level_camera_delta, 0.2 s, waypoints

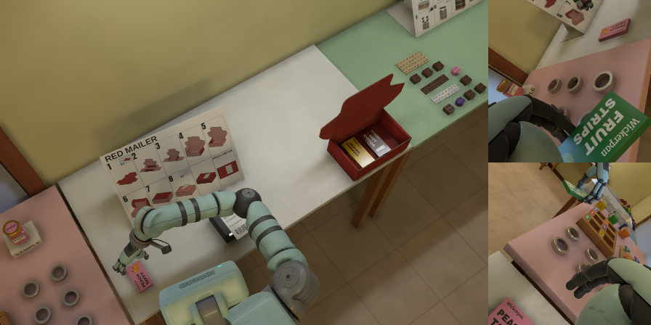R -351 1496 486, 0 100 0, -83 0 -56, 68, tips 13 -1 105, 18 80 105, 3 79 105. L -589 1500 187, 0 100 1, 1 1 -100, 45, tips 13 -8 105, 18 -66 105, 4 -66 105. Base. Camera 2404, -1 87 49, 100 1 0

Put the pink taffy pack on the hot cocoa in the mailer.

R500500501500500500501t500500500i500501500m500500500 L500500501500500500485t501482498i499510499m499507499 B498501508
